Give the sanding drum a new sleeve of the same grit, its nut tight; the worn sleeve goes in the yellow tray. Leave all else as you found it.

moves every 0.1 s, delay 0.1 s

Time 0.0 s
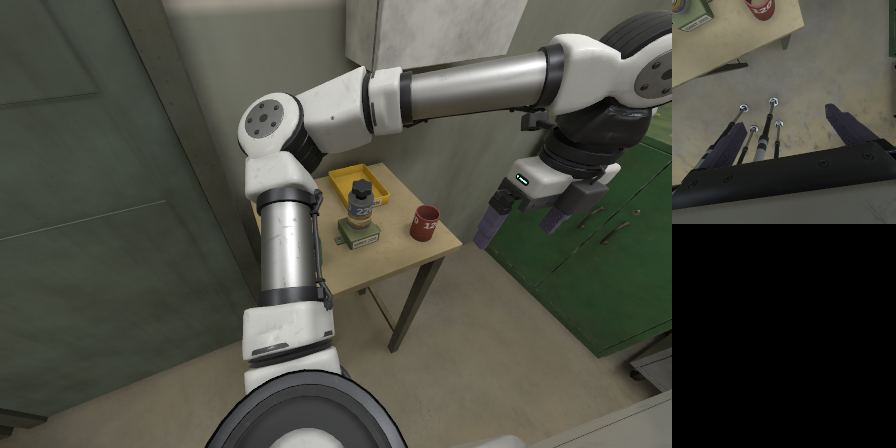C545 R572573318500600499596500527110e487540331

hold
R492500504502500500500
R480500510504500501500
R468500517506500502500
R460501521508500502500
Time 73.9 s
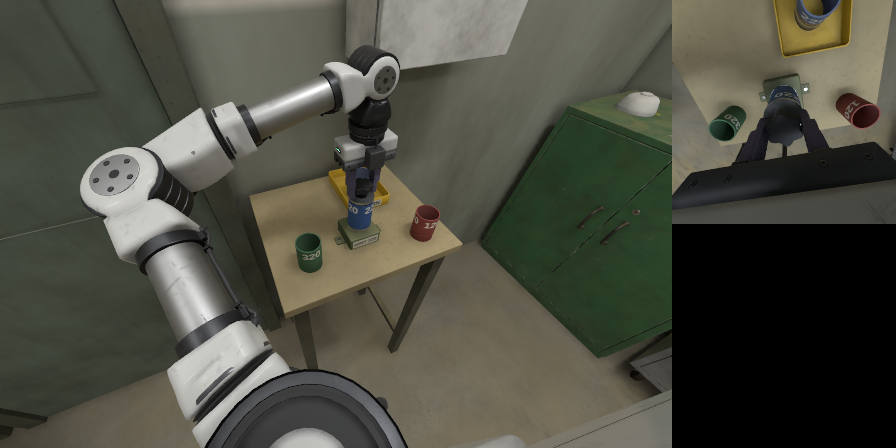C545 R518589362500600499597500524042e444550314

R501501500501555500500
R501501500501550500500
R501501500501536500500
R501501500501518500500
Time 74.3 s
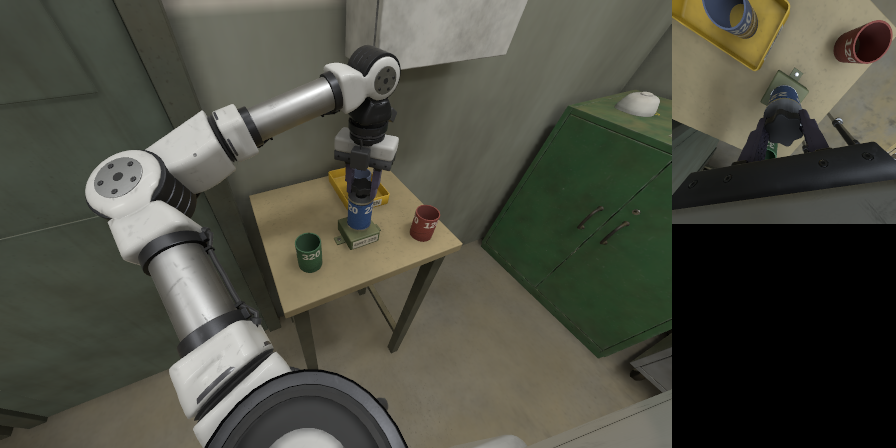C545 R518589362500600499587500451042e444552315

hold
hold
R500501500501499500515
hold
hold
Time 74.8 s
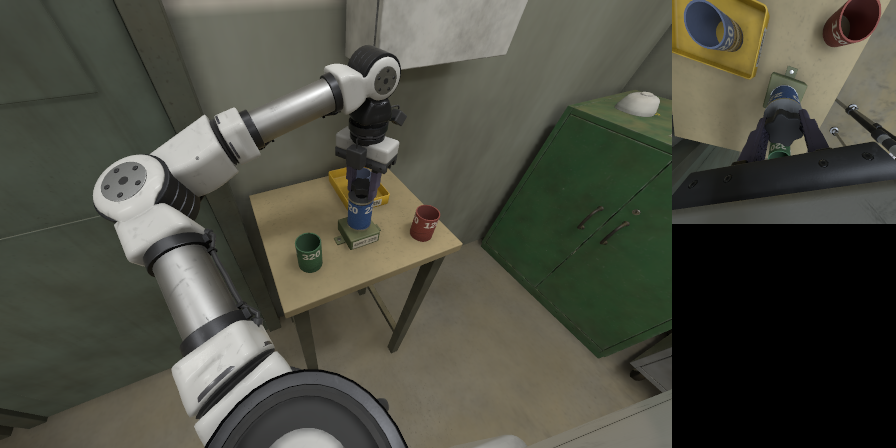C545 R518589362500600499582500443042e444553315

hold
hold
R500500500
R500500500500497500500
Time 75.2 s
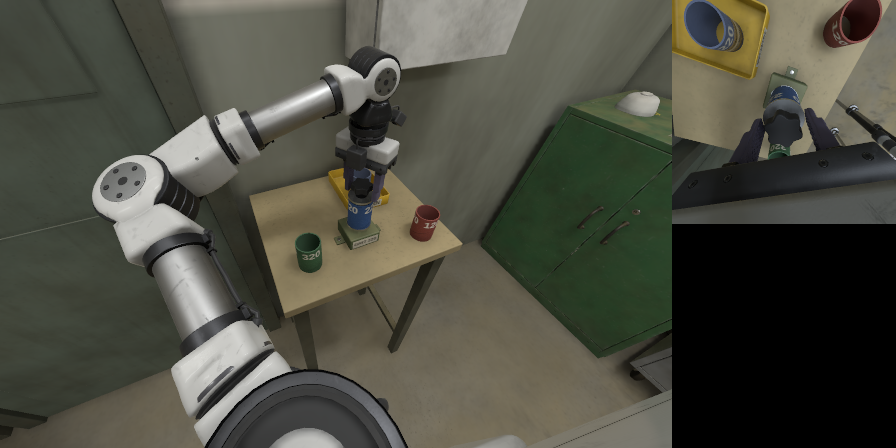C545 R518589362500600500582500443057e444553315

R500500500500482500500
R500500500500464500500
R500499500500452500500
R500499500500446499500
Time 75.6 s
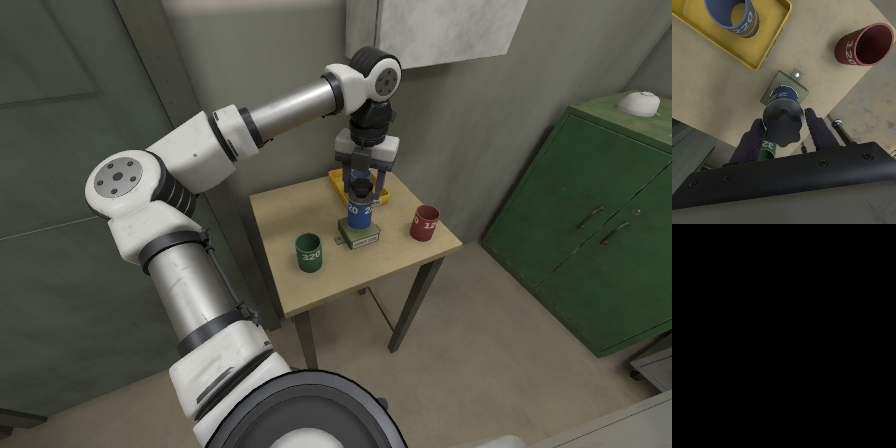C545 R518589362499600500599500485057e444549314

R500500500501444499500e500479491
R500501500501443500500
R500500500500443500500
R500500500500443499500e500497498
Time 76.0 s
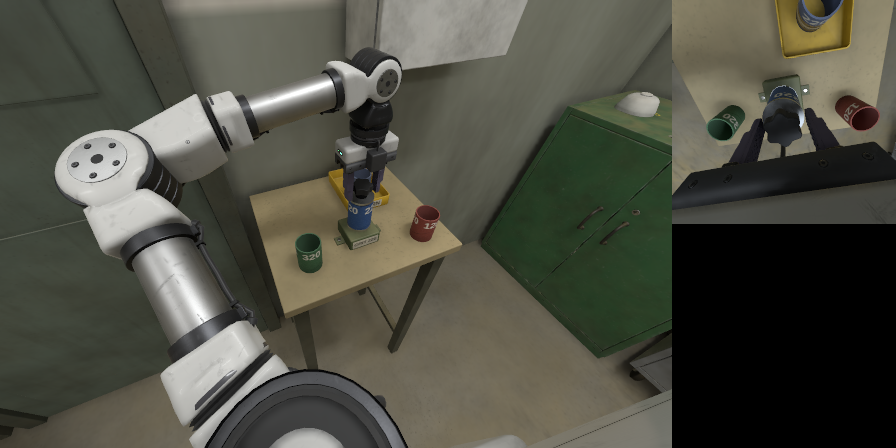C545 R518589362499600500578501563057e445541311

R500499500500444499500
R500500500500444499500e499502500
R500499500501443500500e499499499
R500500500501443499500e499505502
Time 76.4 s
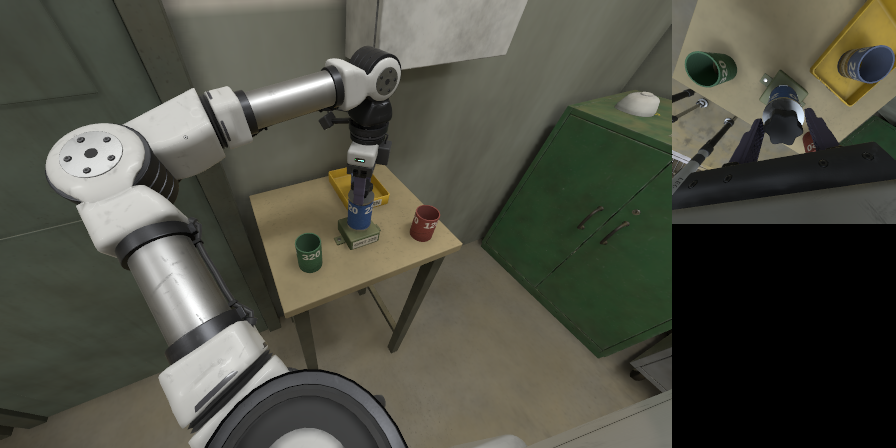C545 R518589362500600500506500600057e445541310

R500500500500443499500
R500501500500444499500e500500500
R500500500500444500500e501499500
R500500500500443500500e500503501
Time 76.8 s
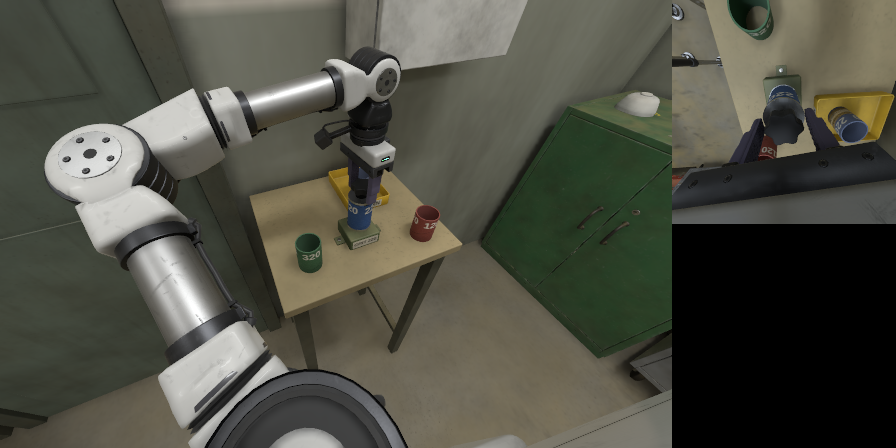C545 R518589362500600500431500572057e444541310

R500500500500443500500e500501500
R500500500500444499500e499502501
R500500500501444499500e499500500
R500500500501443500500e500502501
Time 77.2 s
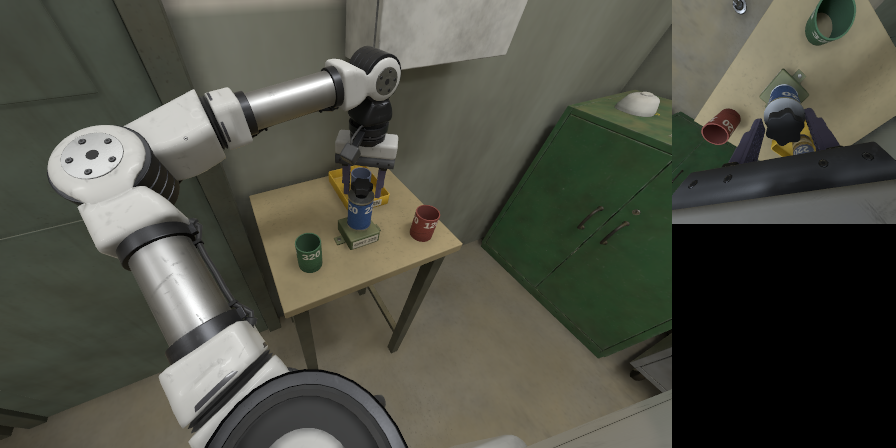C545 R518589362500600500400500498057e444541310

R500500500500443500500e500501500
R500500500500443499500e501497499
R500500500500443499500e500498499
R500500500500444500500e501498500
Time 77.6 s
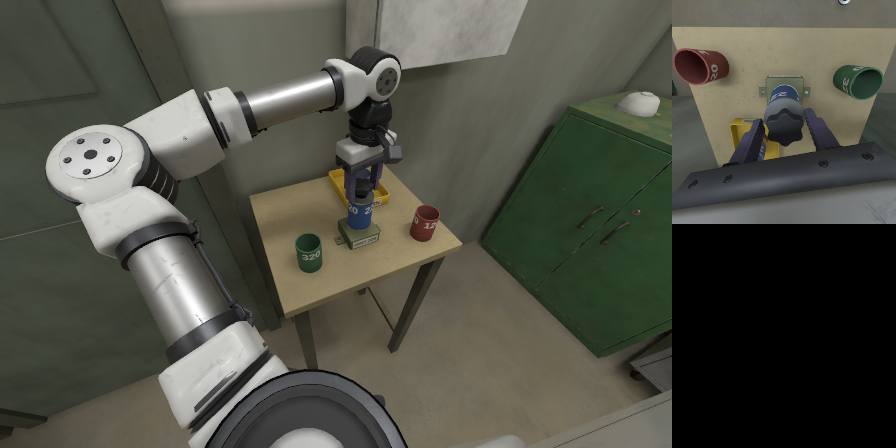C545 R518589362500600500435500424057e444541310

R500500500500448500500e500504502
R500500500500455500500
R500500500500473500500
R500499500500490500500
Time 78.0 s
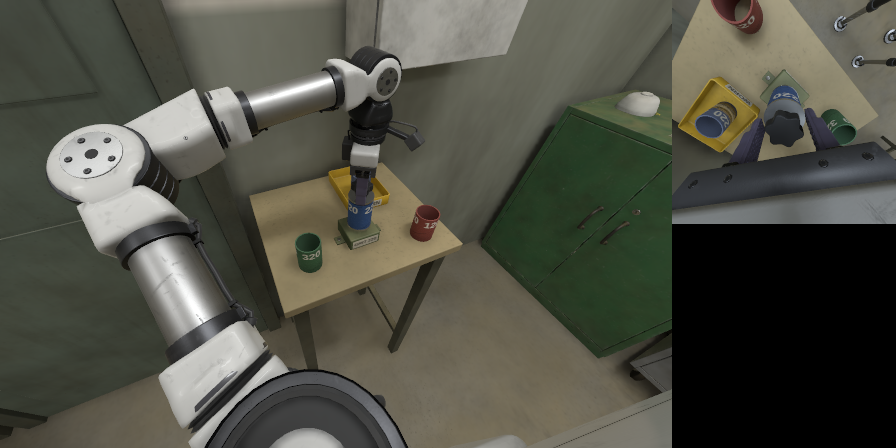C545 R518589362500600500491500400057e445540310

hold
R500500500500500500460
R500500500500501500460
R500500500500501500460
hold
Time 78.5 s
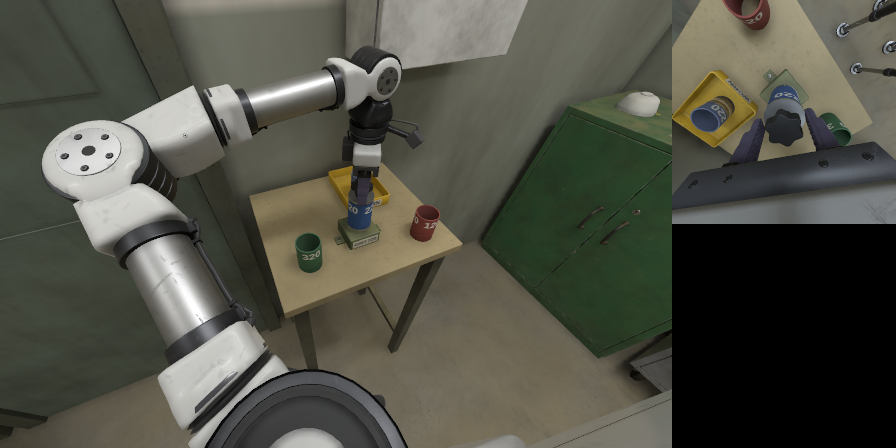C545 R518589362500600500492500400057e445540310

hold
R500500500500500500460
R500500500500500500490
R500500500500500500490
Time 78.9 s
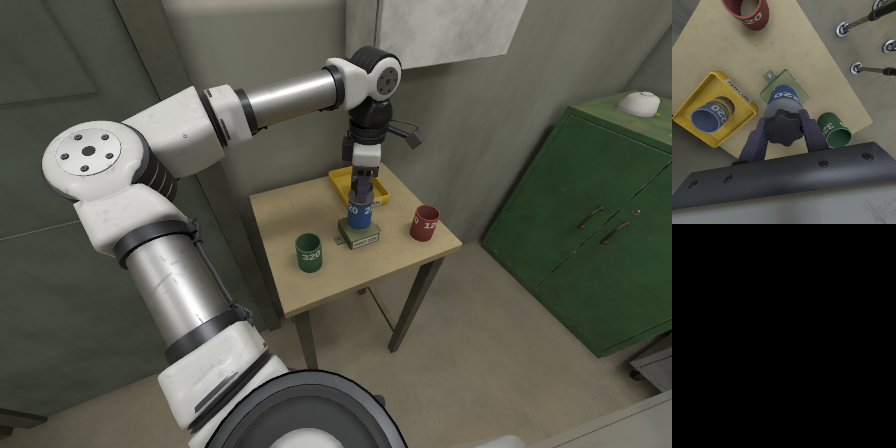C545 R518589362500600500492500400042e445540310

R500500500500503500490
R500500500500518500500e498510504
R500500500500536500500
R500500500500548500500
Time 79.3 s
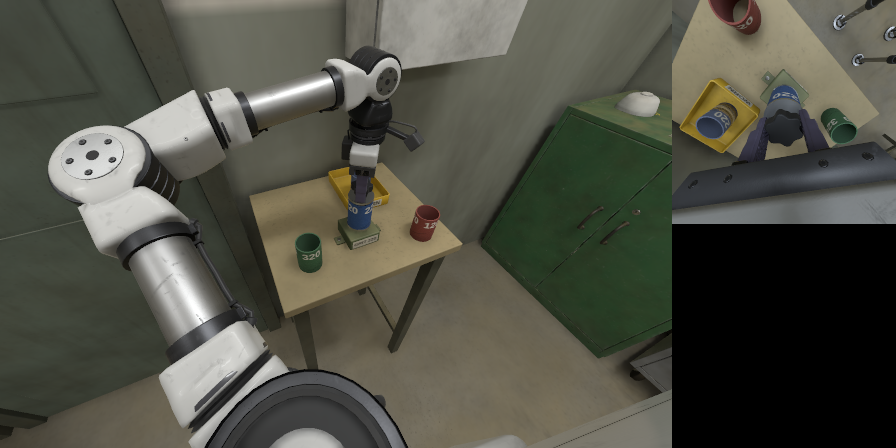C545 R518589362500600500466500406042e444543311

R500500500500554500500
R500500501500556501500
R500500501500556501500e500509504
R500500501500557501500e501503502
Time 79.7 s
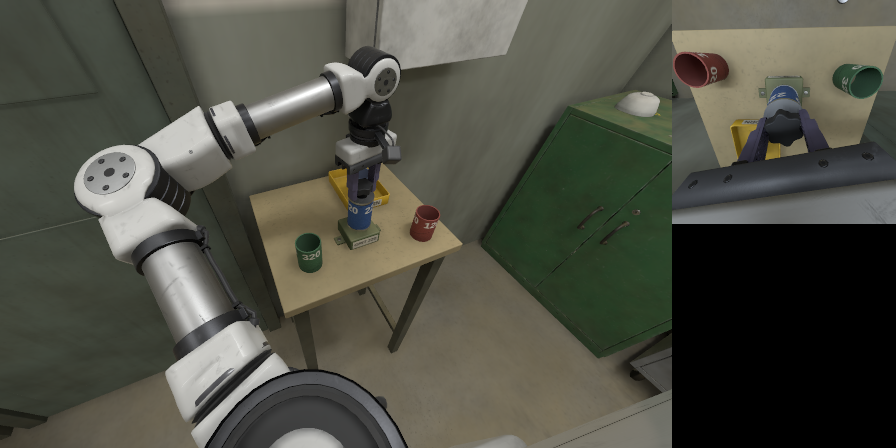C545 R518589362500600500409500459042e444549314

R500500501500557501500
R500500501500557501500e501498500
R501500501500557501500
R501500501500556501500e502496500
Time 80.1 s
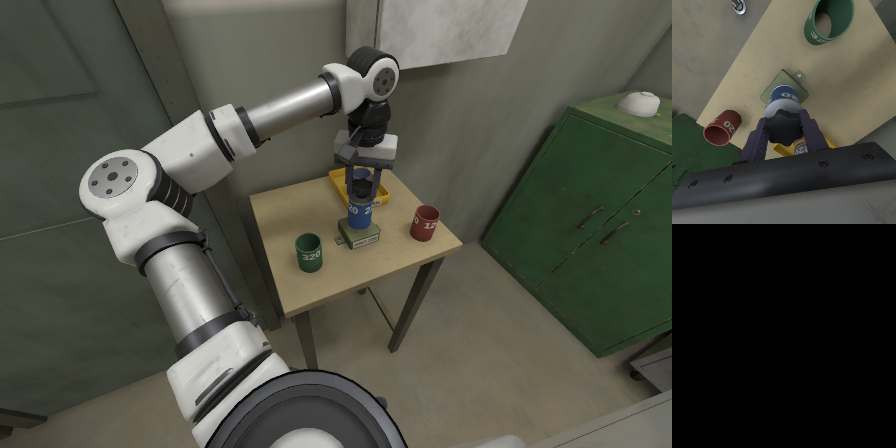C545 R518589362501600500408501540042e443550314

R501500501501556501500e502495500
R501500501501557501500
R501500501501557502500e502498501
R501500501501557501500e502497500
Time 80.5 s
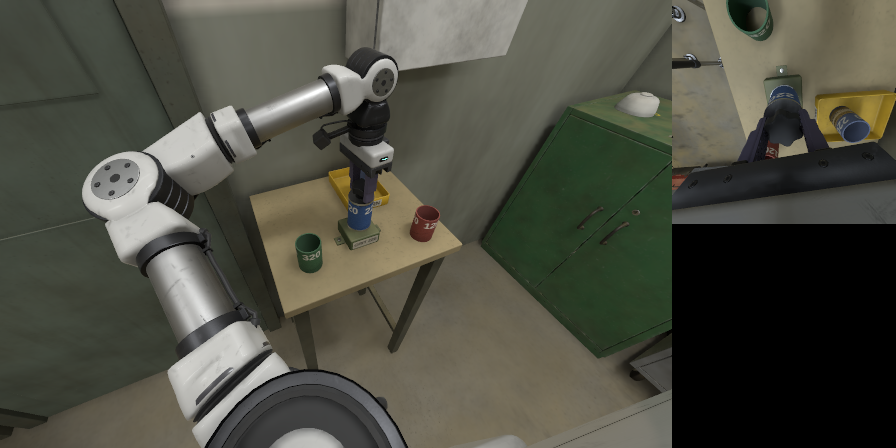C545 R518589362501600499468501595042e444550314

R501500501501557501500e501496499
R502500501501557501500e501497500
R502501500501557501500e501500501
R502501500501557501500e501496499
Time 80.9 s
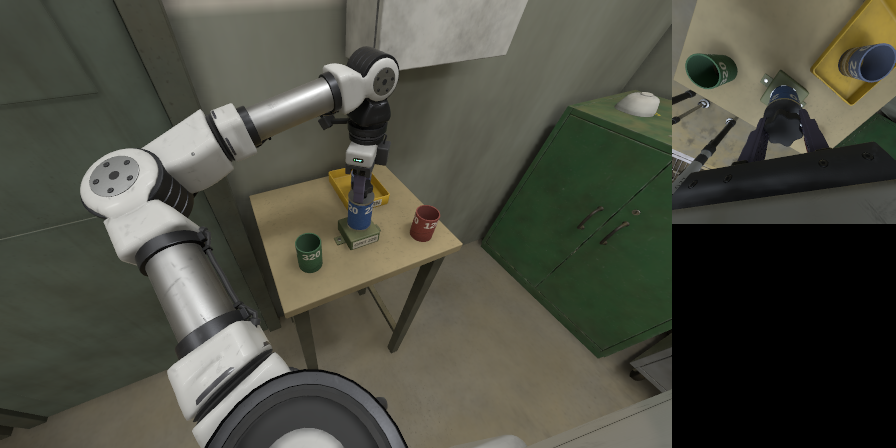C545 R518589362500600499548501588042e444550314

R502501500501557500500
R501501500501557500500e500500500
R501501500501557500500e500497499
R501501500501557500500e500500500
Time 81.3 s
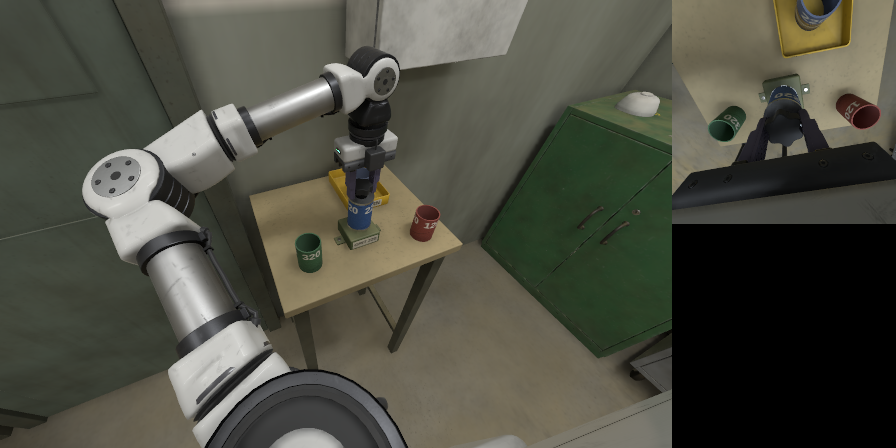C545 R518589362500600499597500524042e444550314

R501501499501556500500e500498499
R501501499501552500500
R501501499501545500500
R501501500501528500500
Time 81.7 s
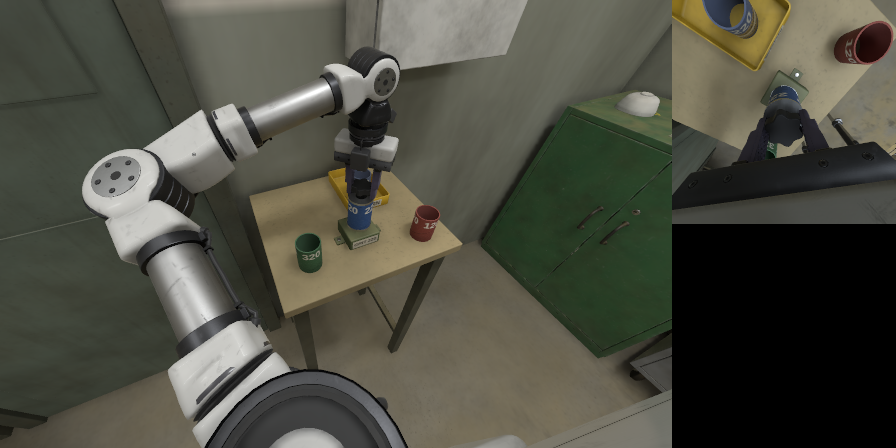C545 R518589362500600499587500451042e444551315

hold
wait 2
R500501500501500500515
hold
hold
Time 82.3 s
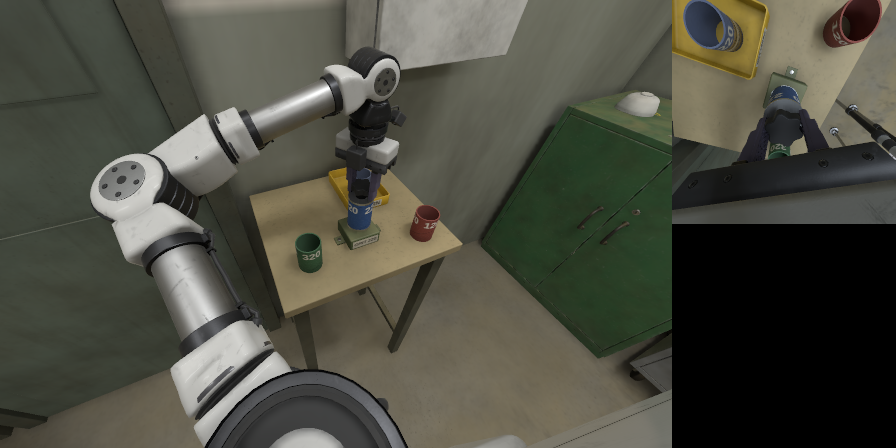C545 R518589362500600499582500443042e444552315

hold
R500500500
hold
R500499500500490500500
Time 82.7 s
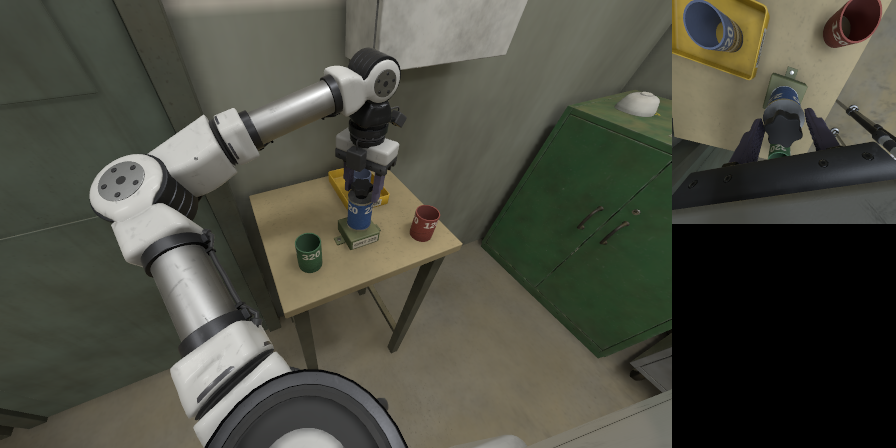C545 R518589362500600500582500443057e444552315

R500500500500472500500e500487495
R500500500500457500500
R500500500500448499500
R500500500500445499500
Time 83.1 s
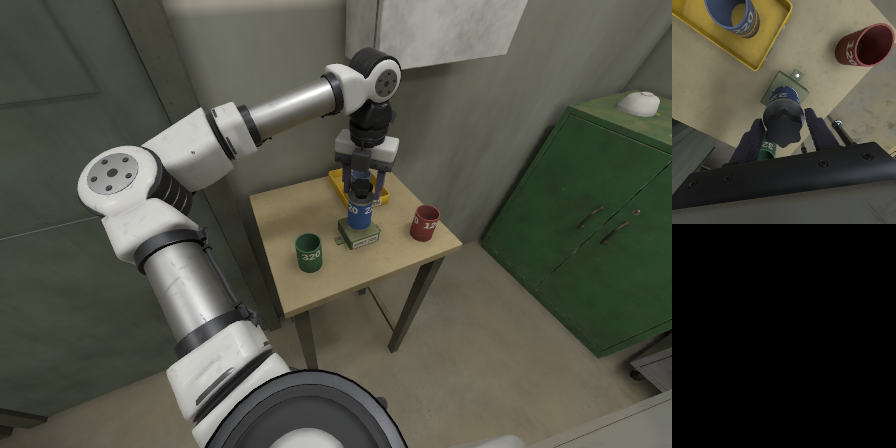C545 R518589362500600500599500485057e444546313

R500500500500444500500
R500500500500443500500e502487495
R500499500501443499500e500496498
R499500500501443499500
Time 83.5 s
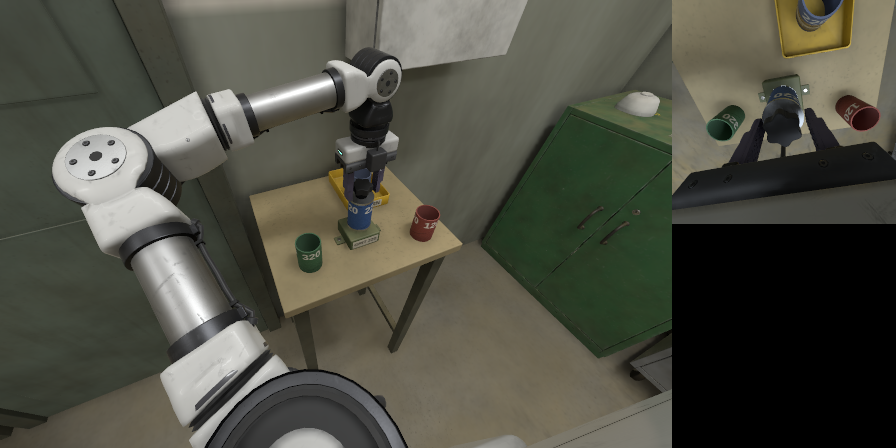C545 R518589362500600500578500563057e444541311

R500500500500444499500e499501500
R500500500500444499500e500502501
R501500500500443499500e500504502
R500500500500443500500
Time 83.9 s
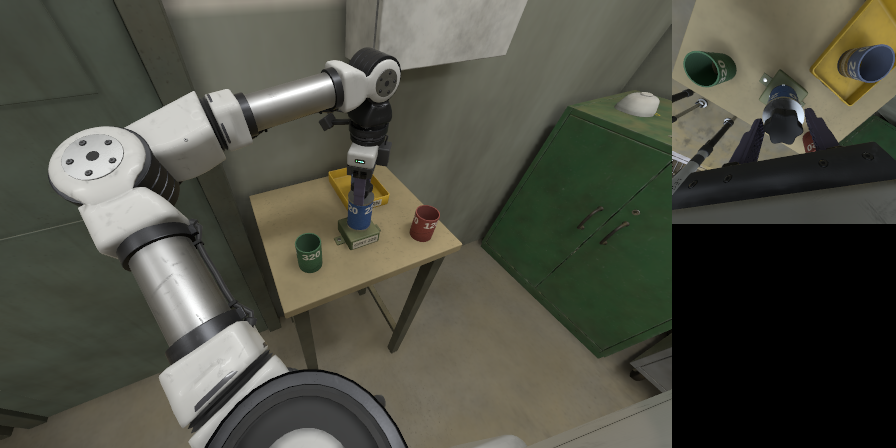C545 R518589362500600500507500600057e444541310

R500500500500444500500e500500500
R500500500500443500500e500500500
R500500500500443499500e499504501
R500499500501443499500e499500499
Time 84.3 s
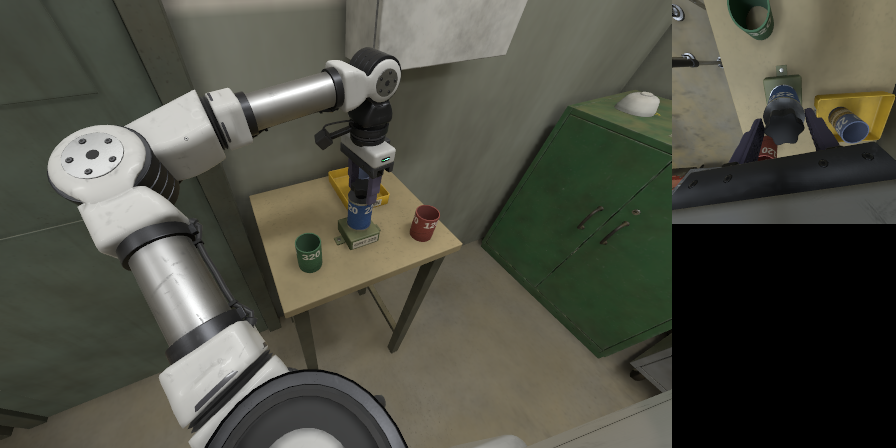C545 R518589362500600500430500572057e445541310

R500500500501444500500e499503501
R500500500500444500500e500500500
R500500500500443499500e500498499
R499500500500443499500e500499499
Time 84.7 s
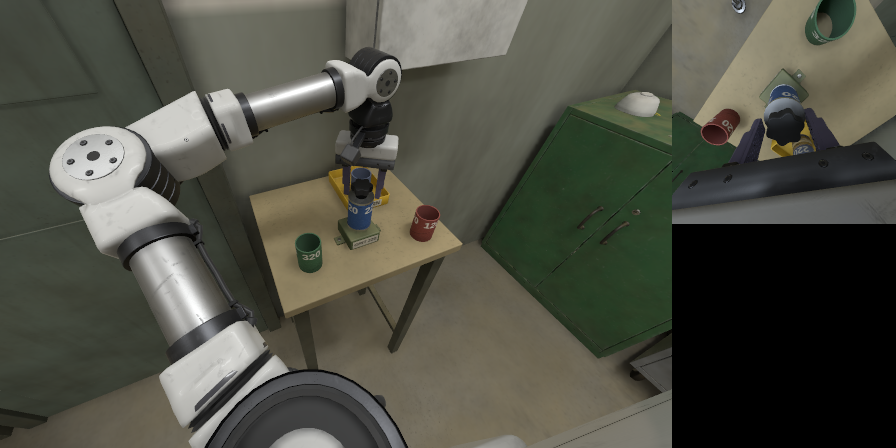C545 R518589362500600500400500497057e444541310

R500500500500444500500e500501501
R500500500500444500500e500501501
R500500500500443500500e501500501
R500500500500445500500e500503501
